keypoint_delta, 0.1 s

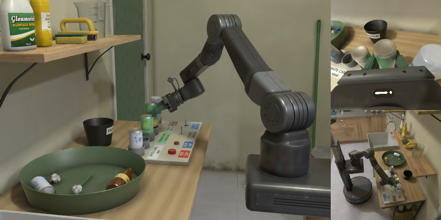R -71 415 1638, -89 43 -12, -13 0 99, 51. Base. Camera 538, 0 24 97, 100 1 0

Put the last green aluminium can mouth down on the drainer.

R500510499500500504501500495 B500500500
